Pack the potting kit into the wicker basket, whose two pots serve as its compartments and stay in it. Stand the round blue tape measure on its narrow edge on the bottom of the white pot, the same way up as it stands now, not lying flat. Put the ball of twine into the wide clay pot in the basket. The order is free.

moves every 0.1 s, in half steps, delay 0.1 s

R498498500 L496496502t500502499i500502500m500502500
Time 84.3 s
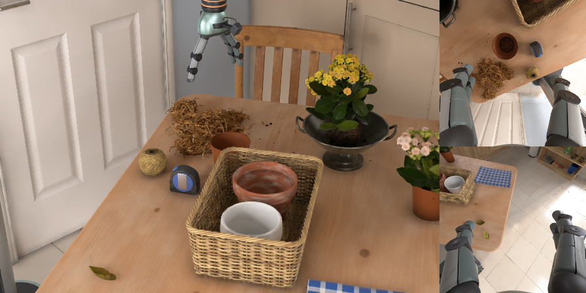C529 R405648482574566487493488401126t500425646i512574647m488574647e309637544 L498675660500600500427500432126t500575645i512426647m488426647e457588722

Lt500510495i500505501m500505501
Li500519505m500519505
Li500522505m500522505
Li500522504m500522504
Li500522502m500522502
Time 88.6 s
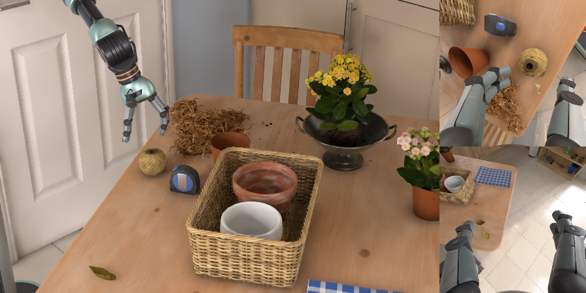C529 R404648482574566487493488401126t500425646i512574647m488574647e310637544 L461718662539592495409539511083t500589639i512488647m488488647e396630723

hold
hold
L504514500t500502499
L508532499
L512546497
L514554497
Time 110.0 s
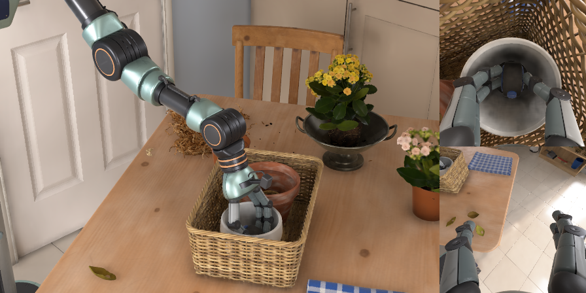C529 R405679482574566487493488401126t500425646i512574647m488574647e309667544 L519730567527593477436499423034t500525646i512474647m488475646e445655633

Lt500506499m500494500
hold
L496498502t500506500m500493501
L496486502
L496472502t500506501m500493501
L498450502m500497500
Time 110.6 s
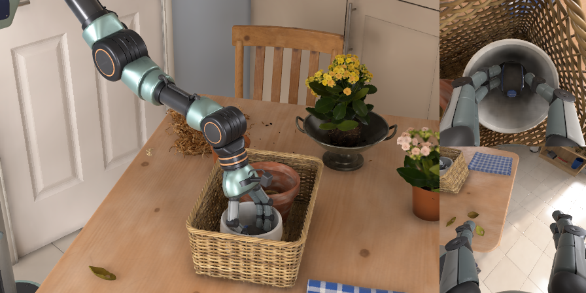C529 R405679482574566487493488401126t500425646i512574647m488574647e309667544 L518728567527593476436499423043t500530645i512472647m488469647e445655633

L498434504t500498501m500503500
L495420507t500497500
L489412511t500497500m500504500
L480410518
L472410525t500499500
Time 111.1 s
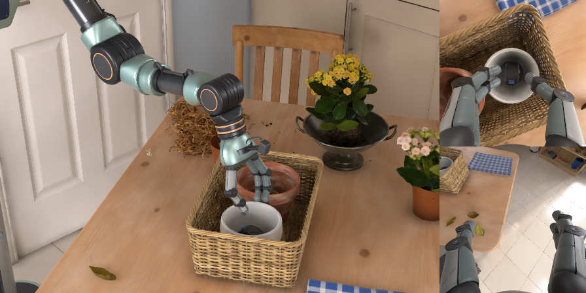C529 R404679482574566487493488401126t500425646i512574647m488574647e309667544 L517711568527593476436499423041t500530646i512472647m488471647e443659637

L469418529
L470426527
L478442522
L483458516
L491478509
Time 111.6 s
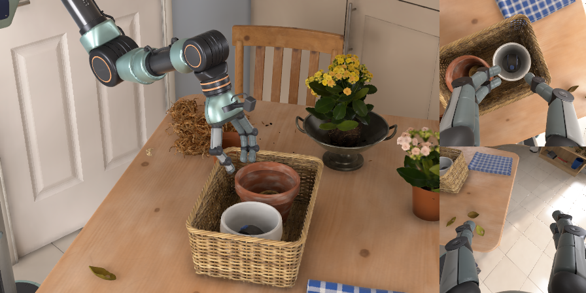C529 R404679482574566487493488401126t500425646i512574647m488574647e309667544 L510689575528593476436499423040t500529646i512472647m488472647e441663642

hold
hold
hold
hold
hold
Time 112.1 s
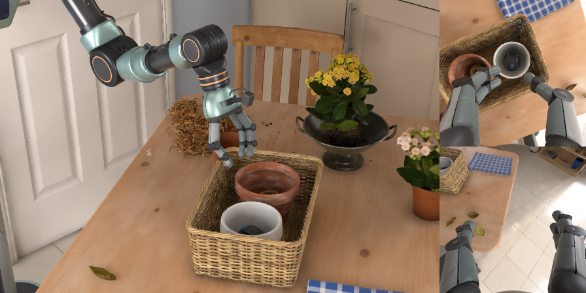C529 R405679482574566487493488401126t500425646i512574647m488574647e309667544 L509688576527593477436499423040t500529646i512472647m488472647e441663642

hold
hold
hold
hold
hold
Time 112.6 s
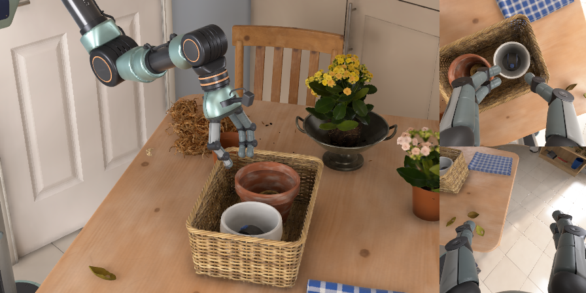C529 R405679482574566487493488401126t500425646i512574647m488574647e309667544 L509688576527593477436499423040t500529646i512472647m488472647e441663642

done
